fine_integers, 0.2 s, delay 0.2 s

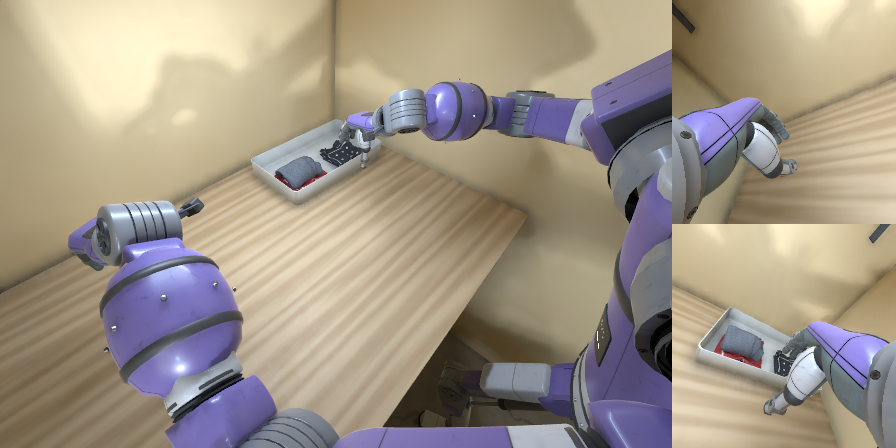R 542 -319 159, 20 -12 -97, 83 -51 24, 82, tips 15 -2 125, 21 95 125, 4 95 126, -12 96 122. L 727 194 175, 26 1 -97, -96 -5 -26, 35, tips 15 -22 124, 21 -72 125, 4 -72 125, -12 -72 121. Base. Camera 275 307 596, 31 -62 -72, -89 -46 2
54174,-31924,15926,25542,14351,1780,8162,1522,-173,12468,2106,9481,12549,380,9498,12557,-1241,9575,12153,72746,19441,17522,-21363,20189,-2671,3494,1506,-2185,12403,2144,-7162,12518,396,-7194,12512,-1214,-7239,12136,0,0,0

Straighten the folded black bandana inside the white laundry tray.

53294,-29461,16042,25227,14562,1960,8164,1531,-144,12467,2100,9476,12577,383,9476,12540,-1238,9591,12151,72746,19435,17524,-21362,20189,-2674,3512,1518,-2162,12405,2141,-7167,12516,398,-7233,12509,-1211,-7244,12132,-1,0,0
